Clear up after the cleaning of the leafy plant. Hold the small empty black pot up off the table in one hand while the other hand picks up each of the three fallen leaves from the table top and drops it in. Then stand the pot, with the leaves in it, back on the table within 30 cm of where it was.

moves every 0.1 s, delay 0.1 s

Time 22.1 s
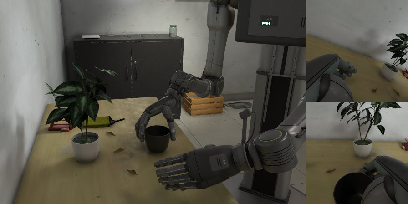C519 R505614481505582443400500492092t518500649i525609649m505609649r485608644l467615626e573594586 L521600416460553575588500547114t518513647i525376648m505376649r485375645l467377622e626548441

Ri500496500m500495500r500494500l500496502
Rt500502500i500496500m500495500r500494500l501496502
Rt500502500i500496500m500495500r500495500l501496502
Rt500498500i500495500m500495500r500495500l500496502
Rt500501500i500499500m499500500r500500501l500494501
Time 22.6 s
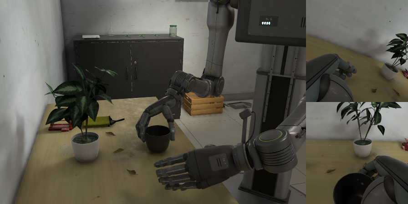C519 R505614481505582443400500492085t518501648i525604649m505603649r485599644l467609629e573594586 L521600416460553575588500547114t518513647i525376648m505376649r485375645l467377622e626548441

Rt500506500i500499500l500493501
Rt500512500i500498500m500500499l500497500
Ri500496500m500498499l499501499
Rt500509500i500492500m500494499r500498499l499502498
Ri500491500m500493500r500496499l499501498
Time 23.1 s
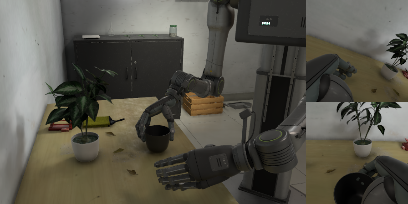C519 R505614481505582443400500492080t518506648i525604649m505603649r485599645l468599632e573594586 L521600416460553575588500547114t518513647i525376648m505376649r485375645l467377622e626548441

Ri500491500m500493500l499499498
Rt500510500
Ri500493500
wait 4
R502494498500499500500
R503487495500498500500
R506483484500494500500
